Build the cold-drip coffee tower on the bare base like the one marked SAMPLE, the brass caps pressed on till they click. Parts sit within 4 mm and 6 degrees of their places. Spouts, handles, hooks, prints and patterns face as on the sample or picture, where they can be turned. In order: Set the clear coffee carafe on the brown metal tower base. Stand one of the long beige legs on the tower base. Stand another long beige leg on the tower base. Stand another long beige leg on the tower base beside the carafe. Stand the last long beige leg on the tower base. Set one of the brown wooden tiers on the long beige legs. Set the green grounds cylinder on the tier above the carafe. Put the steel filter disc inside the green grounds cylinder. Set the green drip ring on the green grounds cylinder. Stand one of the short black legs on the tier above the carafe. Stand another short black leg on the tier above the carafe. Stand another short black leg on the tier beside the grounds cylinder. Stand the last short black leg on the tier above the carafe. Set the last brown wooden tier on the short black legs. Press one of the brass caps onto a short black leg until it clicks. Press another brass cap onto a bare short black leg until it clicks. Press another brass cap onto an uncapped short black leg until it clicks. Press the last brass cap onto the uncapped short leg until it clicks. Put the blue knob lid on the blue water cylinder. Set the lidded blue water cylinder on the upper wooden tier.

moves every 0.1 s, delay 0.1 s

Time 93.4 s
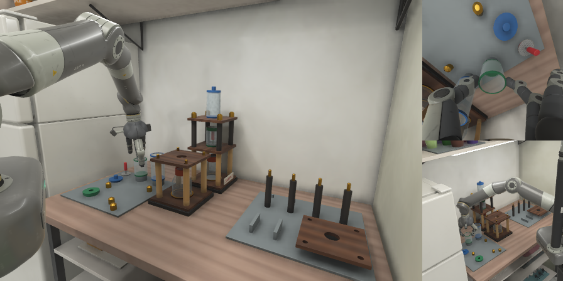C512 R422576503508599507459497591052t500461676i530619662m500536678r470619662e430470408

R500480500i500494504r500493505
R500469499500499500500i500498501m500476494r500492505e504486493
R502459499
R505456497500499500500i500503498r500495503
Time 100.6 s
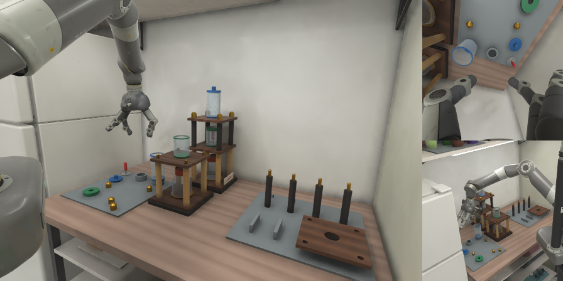C512 R422545500498597524401494515069t500453675i530623659m500545678r470624657e443446390

R463523528504482500500
R466527526504483499500
R470530523504485499500
R476534518504487500500
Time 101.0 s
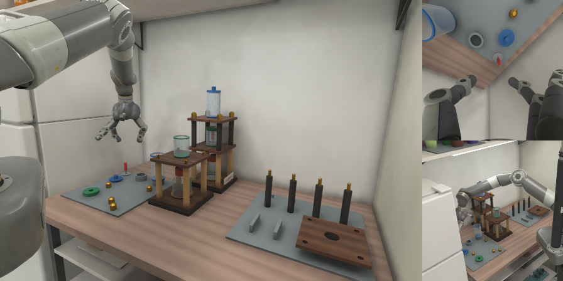C512 R406556513492596527401495488069t500453675i530622659m500545678r470624657e437460401

R483537513503489500500
R491532508502492500500
R497525504502495500500
R499516501
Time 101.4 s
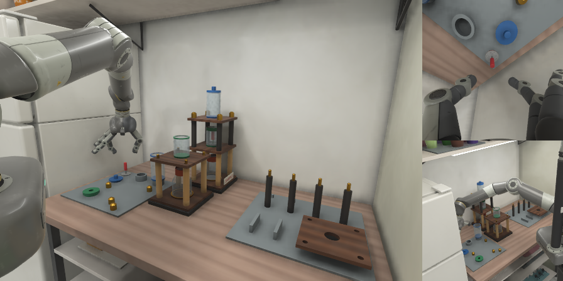C512 R399571518488595528404496473069t500453675i530622659m500545678r470624657e434473408

R500508499
R500502500
hold
hold
R500502499t500504501i500502498m500496500
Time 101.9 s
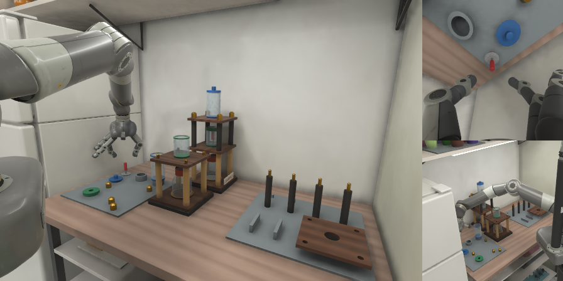C512 R399574518488595529404497472069t500453675i530622659m500545678r470624657e434475409

R500504500t500505501m500495500
R501505500t500505500m500495500
R500505500t500505500i500503497m500495500
R500506499t500505500m500495500
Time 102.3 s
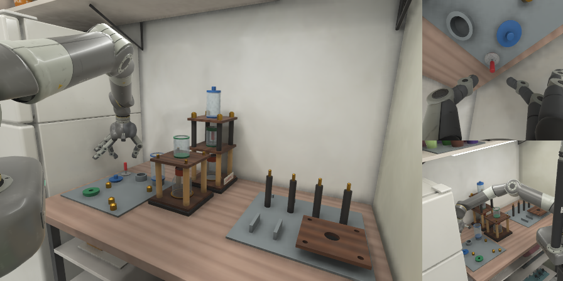C512 R399576518488595529404496472060t500457676i530621660m500540678r470624657e434476409

R500507500t500505500m500495500
R500508500t500505500m500495500
R500508500t500505500m500494500
R500508500t500505500m500494500
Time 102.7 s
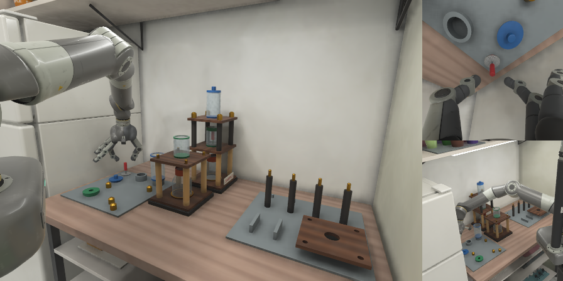C512 R399579518488595529404496472049t500463676i530621661m500535678r470624657e434478410

R500507500t500505500m500494500
R500506500t500505500m500494500
R500506500t500505500m500494500
R500505499t500505500m500494500
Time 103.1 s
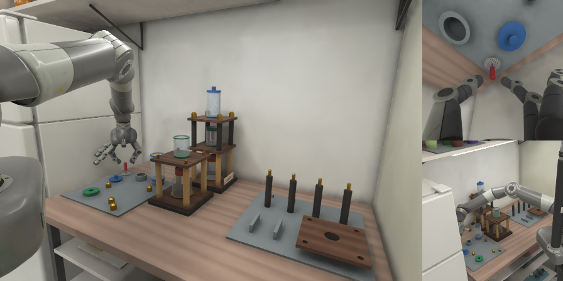C512 R399582518488595529404497472036t500468676i530621661m500527678r470624657e434480411

R500504499t500505500m500494500
R500503500t500505500m500494500
R500503500t500505500m500494500
Rt500505500m500494500
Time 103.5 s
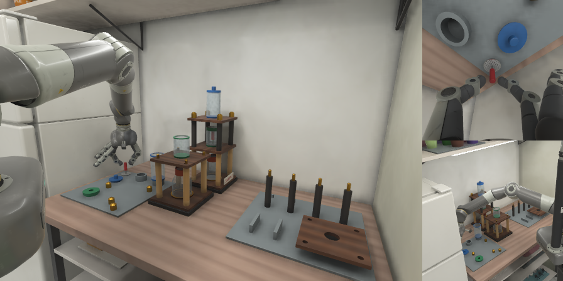C512 R399584518488595529404496472023t500474676i530621661m500520678r470624657e434481411

Rt500505500m500494500
Rt500505500m500494500
Rt500505500m500494500
Rt500501500m500498499
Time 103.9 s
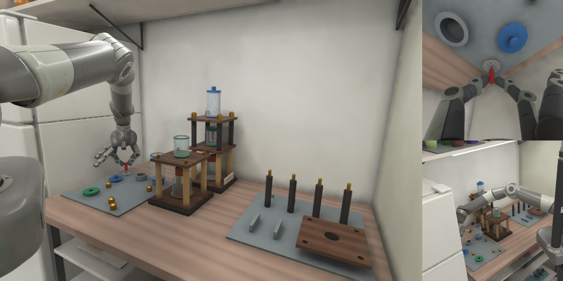C512 R399585518488595529404497472011t500479676i530621661m500514679r470624657e434481411

Rt500503498i500503497m500494497
Rt500506497i500499500m500490495r500496503
Rt500508497i500495504m500488495r500492507
Ri500494505r500492506
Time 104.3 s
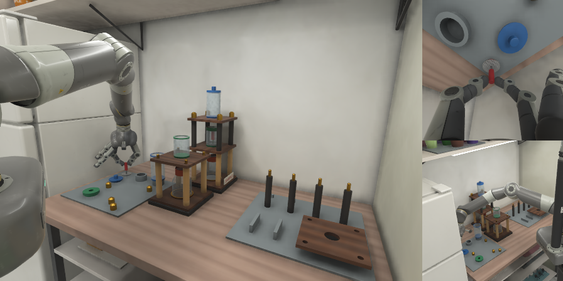C512 R399585518488595529404496472009t500480675i530617663m500513678r470622660e434481411

Ri500495504r500492506
R501498500i500496503r500492506
R501491500r500492505
R502481498i500497502r500492505
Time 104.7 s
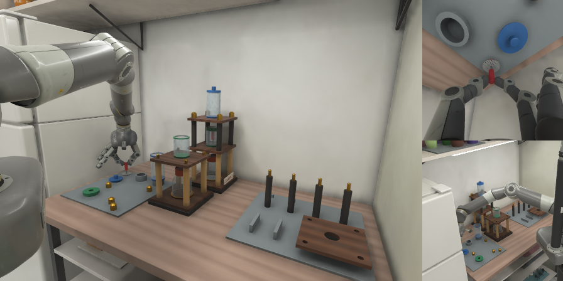C512 R400584518488595529404497472009t500480675i530611669m500513678r470612667e434481411

R506470494500503500500r500492505
R512463490500507500500r500492505
R520461485500510500500
R526462480499512500500i500499501
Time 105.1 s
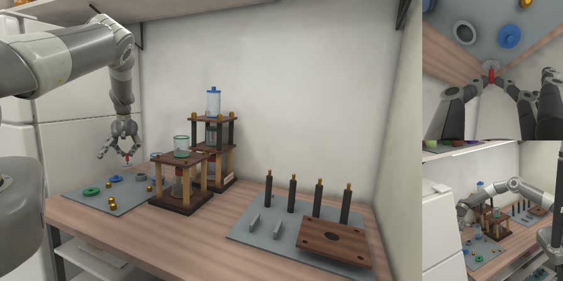C512 R403570515490595530402497479009t500480675i530608670m500513678r470602674e436471407

R529464477499513500500
R531466476499513500500
R532468475499514500500e513467474
R533470474499515500500
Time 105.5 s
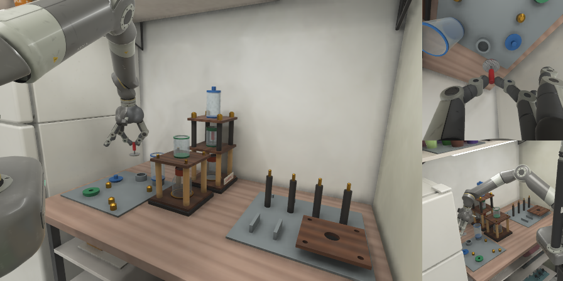C512 R416555505496595531400496499009t500480675i530606672m500513678r470600675e441453396

R534471474498516500500
R534471474498516500500
R534472474499516500500
R534472474499516500500
